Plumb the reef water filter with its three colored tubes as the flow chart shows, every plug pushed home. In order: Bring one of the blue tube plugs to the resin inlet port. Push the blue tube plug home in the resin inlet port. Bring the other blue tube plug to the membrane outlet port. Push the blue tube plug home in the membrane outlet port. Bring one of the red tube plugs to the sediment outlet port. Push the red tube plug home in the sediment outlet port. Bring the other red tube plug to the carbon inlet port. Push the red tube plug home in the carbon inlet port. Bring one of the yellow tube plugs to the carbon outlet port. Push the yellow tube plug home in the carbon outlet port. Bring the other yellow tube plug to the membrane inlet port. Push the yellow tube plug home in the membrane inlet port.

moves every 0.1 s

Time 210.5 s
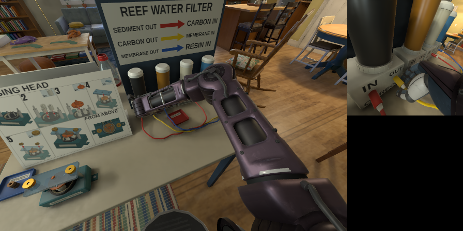C546 R471611366466589530567500574025t513521605i520558606m506559605r492534553l482533548e528543319

R501498496
R502489494t500502500m500498500e504488499
R503480489
R507477479e511476497
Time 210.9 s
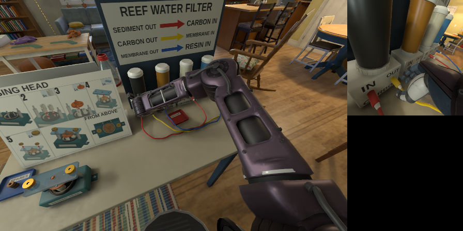C546 R472607364466589531567500574025t513521604i520558606m505558605r492534555l482533550e529539319

R510481468e510469494
R513488461501497499500e510470493
R514493458503493499500e512475493
R513493465506485499500e518480494
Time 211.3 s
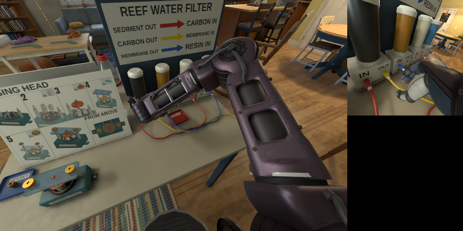C546 R477601350465588531563498577024t513521604i520558606m505558605r492534555l482533550e533528317

R510490473509477499500
R508489479510473500500
R506489482510472501500e546505498
R506490484509472503500e556516497
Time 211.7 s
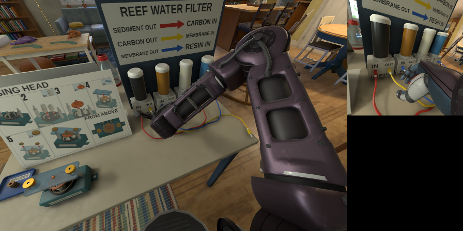C546 R481596340454584529533486594024t513521604i520558606m505558605r492534555l482533550e546526316

R506491485508473504500e562523494
R506491485507472505500e564526487
R506492485506472505500e562526481
R506493486504472505500
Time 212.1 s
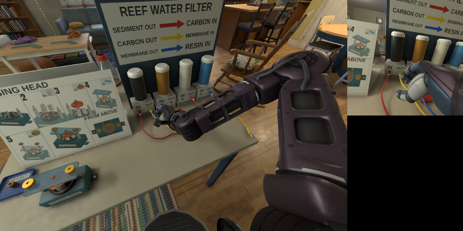C546 R483592334440579516496477597024t513521604i520558606m505558605r492534555l482533550e569535312

R505494487503471505500
R505496487501471505500
R505498487499471504500
R505499487498471503500
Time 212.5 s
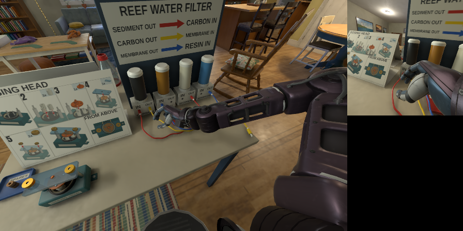C546 R485589328434574492459474588024t513521604i520558606m505558605r492534555l482533550e584539303

R504500488497471501500
R503501488496472499500
R503502488496472498500
R502504487496471496500e487489508
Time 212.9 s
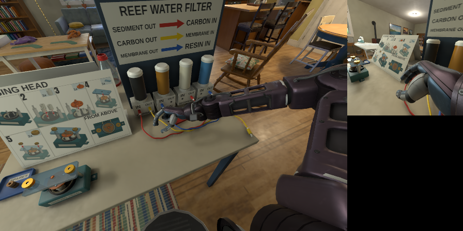C546 R487589322443574463428477565024t513521604i520558606m505558605r492534555l482533550e584535303

R502505487497471495500e484494511
R502507486498472493500e481499513
R502509485498472491500e480503514
R502511485500472490500e476503515
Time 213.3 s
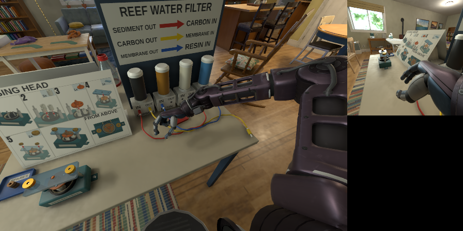C546 R489593316470576442406487532024t513521604i520558606m505558605r492534555l482533550e576535308

R501514485502472490500e474504515
R500517485503472490500e471505515
R500519485505472490500e469503514
R500524486507472491500
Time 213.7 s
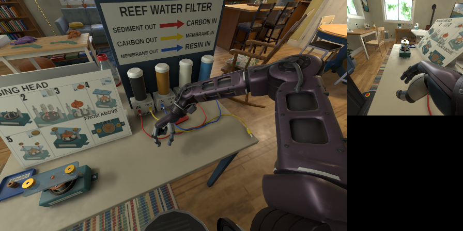C546 R491599311505580441400500492024t513521604i520558606m505558605r492534555l482533550e564536314

R500528487508473492500
R500529489507478493500e476512509
R500525492505484495500
R501516494503491498500
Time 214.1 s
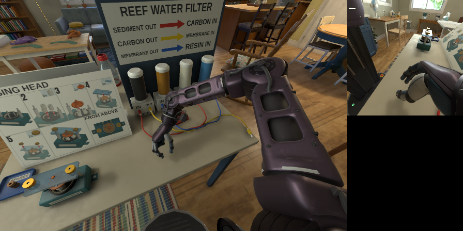C546 R492610307530583454408512462024t513521604i520558606m505558605r492534555l482533550e553540318

R500506497
hold
hold
hold
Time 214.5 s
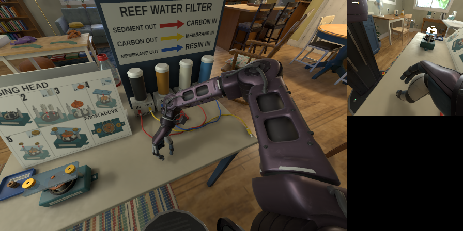C546 R493612306532584456410512459024t513521604i520558606m505558605r492534555l482533550e552540318

B501496500
B502488500
B503478500
B505469500
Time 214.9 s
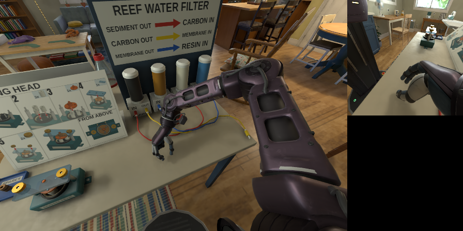C546 R492612305531584455409512459024t513521604i520558606m505558605r492534555l482533550e550540315

B506461499
B507455499
B508449499
R493502502500500499500 B509443500
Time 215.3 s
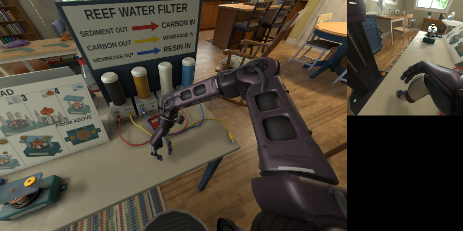C545 R489611306531584456409512459024t513521604i520558606m505558605r492534555l482533550e543539318

B510439500
B510438500
B510436500
B510436500
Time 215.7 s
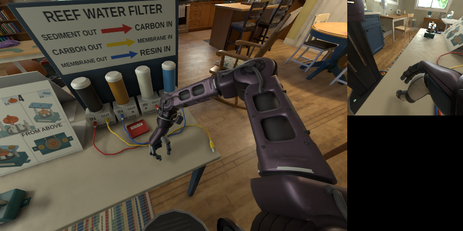C546 R489611306532584456410513459024t513521604i520558606m505558605r492534555l482533550e542539317

B510436500
B510439500
B510442500
B509448500
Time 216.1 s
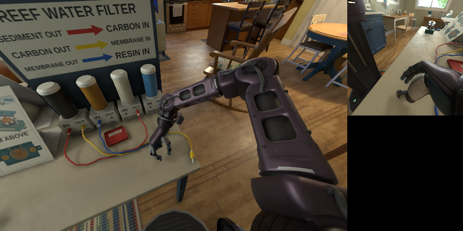C546 R491611305532584455410513459024t513521604i520558606m505558605r492534555l482533550e547539315

B507453500
B505460499
B505467500
B505475500
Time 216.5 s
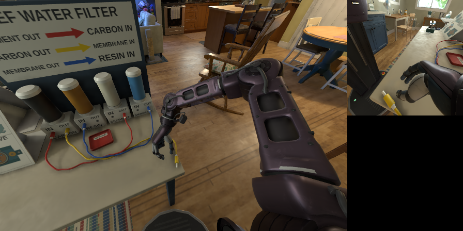C545 R493611307531584456409512459024t513521604i520558606m505558605r492534555l482533550e551539318

B503484500
hold
hold
hold
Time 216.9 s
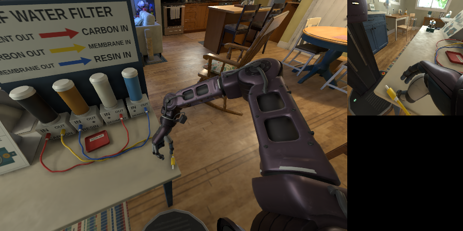C545 R493611307532584456410513459024t513521604i520558606m505558605r492534555l482533550e553539319

hold
hold
hold
hold
hold
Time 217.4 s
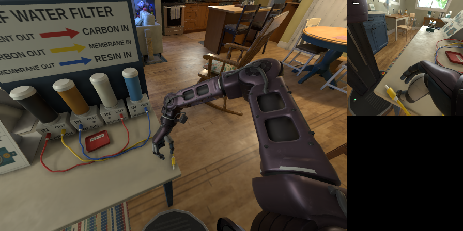C545 R493611307532584456410513459024t513521604i520558606m505558605r492534555l482533550e553539319

Rt505486500i498496500m498495501r500499496l500500497
Rm498491496
Rt504488500i499496500m499491496l500499497
Ri500496500m500491496r500499497l501499498
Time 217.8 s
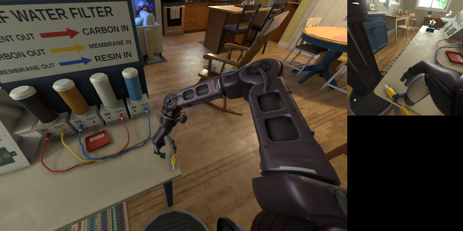C545 R493611307532584456410513459031t517508604i518554606m503549602r492533552l482532547e553539319

Ri500496500m500493497
Ri499496500m500494498
Ri499495499m500494497
Ri499494499m501494498
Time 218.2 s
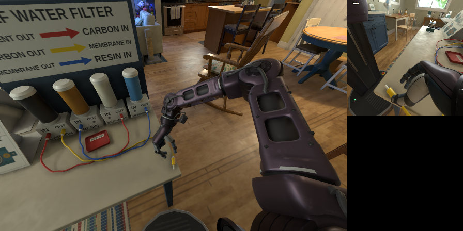C545 R493611307532584456410513459025t517507604i518549605m503541599r492532550l483532546e553539319

Ri500494498
Ri500496499
hold
hold
hold
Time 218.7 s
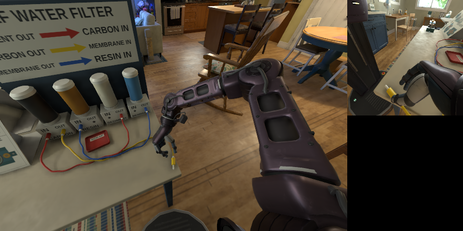C545 R493611307532584456410513459021t517507604i518544604m504538598r492532550l483532546e553539319

R504506496
R507512492
R507516491500499500500
R504516493
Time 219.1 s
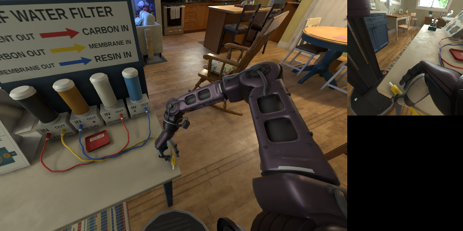C545 R495615305532584456410513459021t517507604i518544604m504537598r492532550l483532546e554541319

R501514495
R499511495
hold
hold
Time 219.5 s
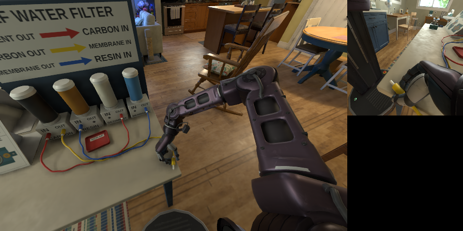C545 R496620304532584456410513459020t517507604i518543604m504537597r492532550l483532546e554544320

R500501499m500501500
hold
Rm500502500
Ri499500500m500502501
Ri499499500
Rt498509501m500500501
Rt497507502
Rt497507502i501500501m500499501
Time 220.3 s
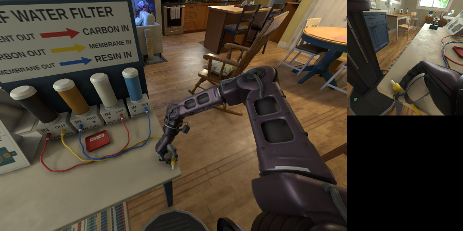C545 R496620304532584456410513459014t515513606i517542604m504538597r492532550l483532546e554544320

Rt499509501i501502501m500499501
Rt500512499i501503501
Rt500516498i502504500m500499500
Rt499516498m500500499
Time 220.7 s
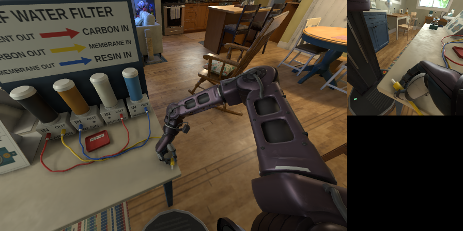C545 R496620304532584456410513459011t516518606i518545604m504537598r492532550l483532546e554544320

Rt499516497i501503500m500500499
Rt499516497i499500500
Rt500516497i498497500m500499500
Rt500516497
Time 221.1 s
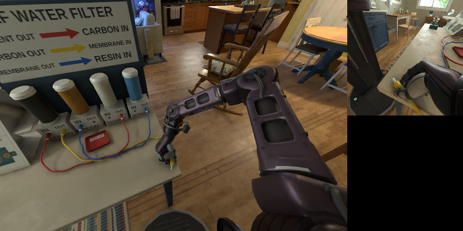C545 R496619304532584456410513459010t517520606i518546605m504539598r492532550l483532546e554544320

Rt501516497
Rt501516497m500497499
R500501500i499498500
R503494501500498500500
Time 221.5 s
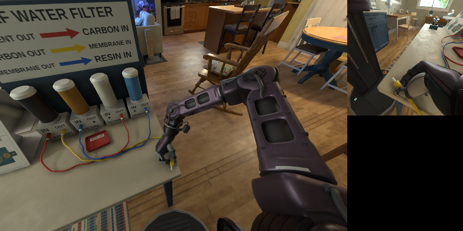C545 R496619304532584456410513458009t518521607i517547606m505540599r492532550l483532546e554544320

R507487502500494500500
R512484503500486500500t498514497
R515486503500478501500t495519495m500497498
R514490504500473501500t494520494
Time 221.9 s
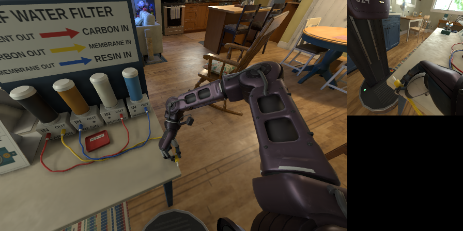C545 R502614306540584464422511439009t518523606i517548606m505542601r492532550l483532546e554541319

R512492505500472501500i499496499m499497498
R509494506500472501500t495520494i499497499
R508494507500472501500t496520493i499497499
R506495508500472500500e475488501
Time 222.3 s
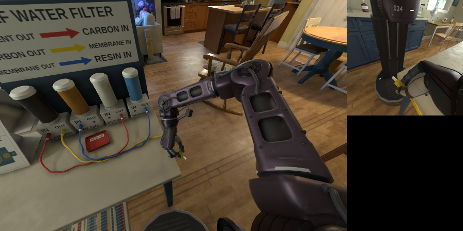C545 R506611309549585482452510413009t516526606i516550607m504545601r492532550l483532546e548540320

R506495508500473500500e466474498
R505495509500473501500e463470495
R505495509500472501500e464473493
R504496509500472501500e467478492
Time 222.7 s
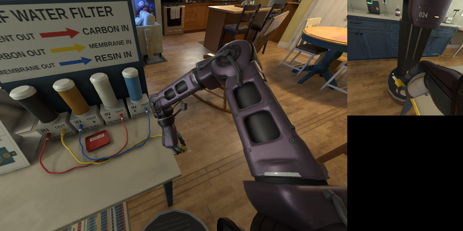C545 R509610314551586502489509401009t516527605i516551607m504545602r492532550l483532546e534530318

R504496510501473501500e471481491
R502495510501473501500e476484491
R501495510500472501500e481487492
R500496510500472501500e484490493
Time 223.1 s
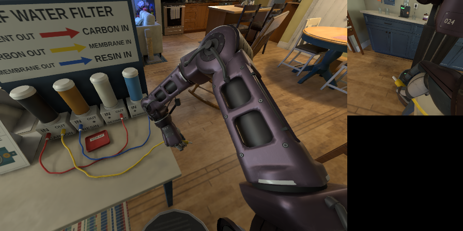C545 R510608319545587521527510404009t516527605i516551607m504546602r492532550l483532546e525523315

R499496510500472501500
R496496510500473501500
R494496509500473501500
R493497509500473501500
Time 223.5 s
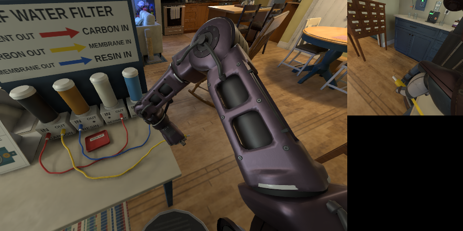C545 R508606324532588536562510422009t516527605i516551607m504546602r492532550l483532546e520520313

R492497508500473501500
R492497508501472501500
R492497508501473501500
R492497508500473501500
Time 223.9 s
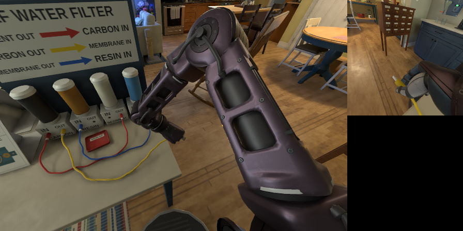C545 R504605328514588546587511451009t516527605i516551607m504546602r492532550l483532546e518517311

R491497508500473501500
R491498508500472501500e500490495
R491498508500472501500e501489495
R491498507500472501500e503490496
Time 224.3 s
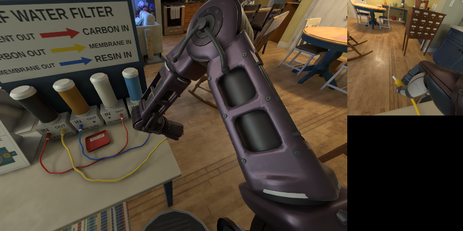C545 R500605332494588547599512489009t516527605i516551607m504546602r492532550l483532546e518514309

R490497507500473501500e511495500
R490498507500473501500e518501505
R490499506500473501500e523504508
R489499506500473502500e524505508
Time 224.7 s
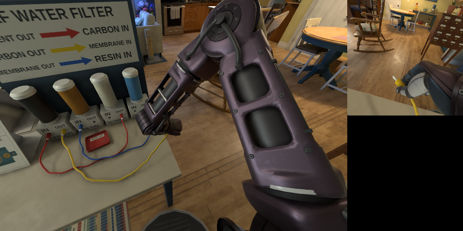C545 R495604335475588541595514527009t516527605i516551607m504546602r492532550l483532546e524513310

R488498506500473502500e526507508
R487499506500473501500e525508507
R485499506500473501500
R482499507500473501500e519505504
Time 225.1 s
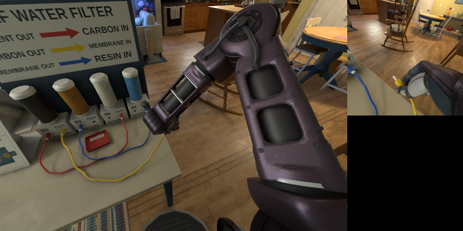C545 R489604337460588528578516561009t516527605i515551607m504546602r492532550l483532546e533516313

R478498507500475501500e517511506
R467498510500483501500e500513506
R457499514500492501500e485521508
R449502518e477531511
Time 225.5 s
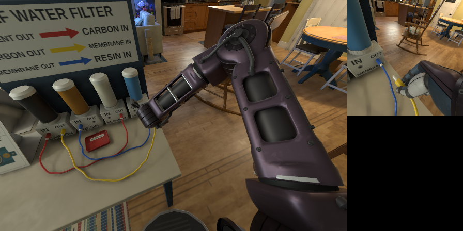C545 R474604342455587518563516576009t516527605i515551607m504546602r492532550l483532546e534521315

R450506521e471532509
R459512525e469526504
R469516526e473525502
R480512523e484522502
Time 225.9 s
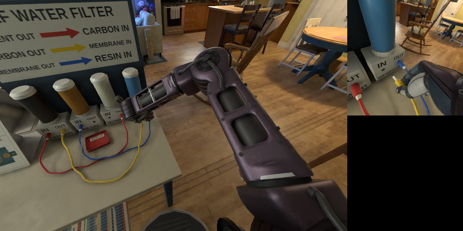C545 R459609352455587518563517576009t516527605i515551607m504546602r492532550l483532546e523533318

R489506517e496519503
R495501509e500511502
Re501505501
hold
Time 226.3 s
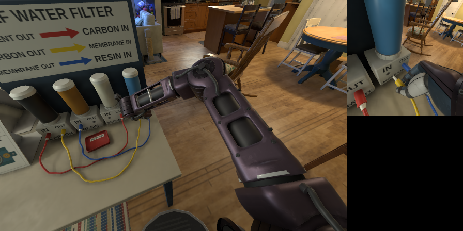C545 R457610356455587519563517576009t516527605i515551607m504546602r492532550l483532546e521538318

hold
hold
R495500499501503500500
R491500499500505500500
R491500501500504500500
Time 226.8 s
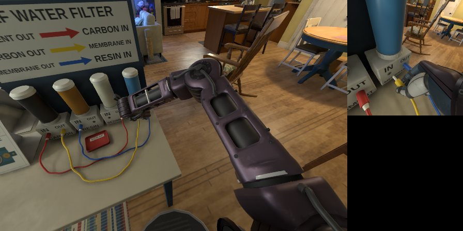C545 R455610356455587520566517573009t516527605i515551607m504546602r492532550l483532546e518539318

R495499503
hold
hold
hold
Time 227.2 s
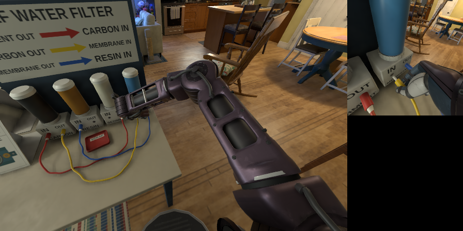C545 R454610357455587521567517573009t516527605i515551607m504546602r492532550l483532546e517540318

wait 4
R500499499
hold
hold
R499499500
R499499501
R499499502
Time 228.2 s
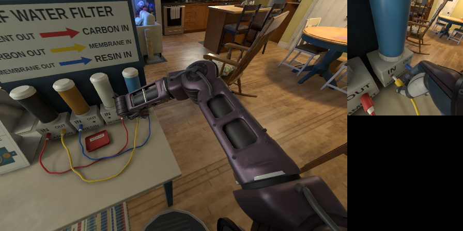C545 R454610358456587521567517573009t516527605i515551607m504546602r492532550l483532546e517540318

R499499502
R498500502500501500500
R498500501
R499499501
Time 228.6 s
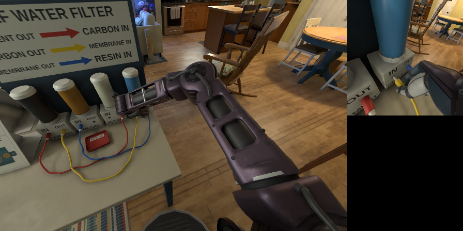C545 R454610359456587521567517572009t516527605i515551607m504546602r492532550l483532546e516541318

R499499502
hold
hold
hold
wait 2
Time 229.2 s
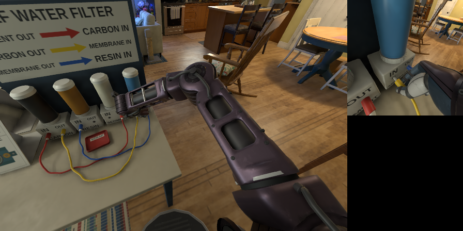C545 R453610360456587521567517572009t516527605i516551607m504546602r492532550l483532546e516541318

R499499501
R498499502
R498499503
R497499504
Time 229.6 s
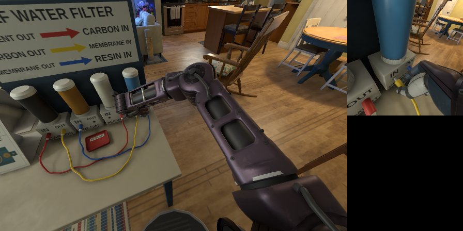C545 R453609360456587521567517572009t515527605i515551607m504545602r492532550l483532546e516541318

R497499504
R497500503
hold
hold
hold
